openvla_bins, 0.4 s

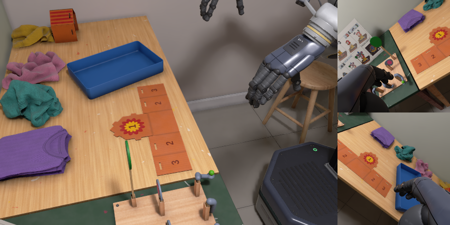R 172 -306 997, 2 76 65, -96 20 -21, 96, tips 15 -12 123, 21 106 124, 4 106 125, -13 107 122, -28 104 102. L 238 -47 724, 2 76 65, 96 -20 21, 96, tips 15 12 123, 21 -106 124, 4 -106 125, -13 -107 122, -28 -104 102. Base. Camera 1401, -2 -76 -65

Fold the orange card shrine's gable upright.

129 127 129 128 128 128 255 128 128 128 128 128 128 128 128 128 128 128 128 128 128 128 129 127 129 128 128 128 255 128 128 128 128 128 128 128 128 128 128 128 128 128 128 128 136 133 129
